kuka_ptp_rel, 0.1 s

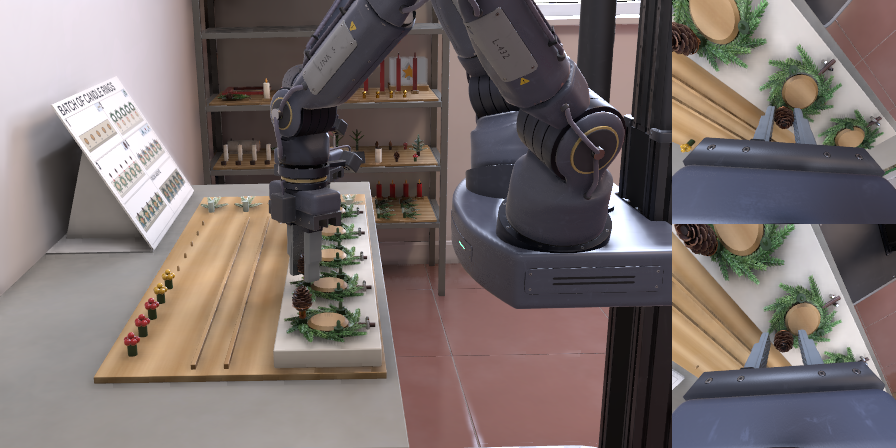R joints -44 46 -31 108 4 37 138, 419 -71 67, 0 -1 -100, -86 52 0, 40. L joints 18 36 28 114 -54 49 -96, 421 189 67, 3 2 -100, -59 80 0, 26. Torso joints 451. Base. Camera 373 1280 459, 0 -96 -29, -100 0 -2

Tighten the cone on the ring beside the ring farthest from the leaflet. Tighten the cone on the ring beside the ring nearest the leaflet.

R: GRIP(46.6)
L: GRIP(43.3)
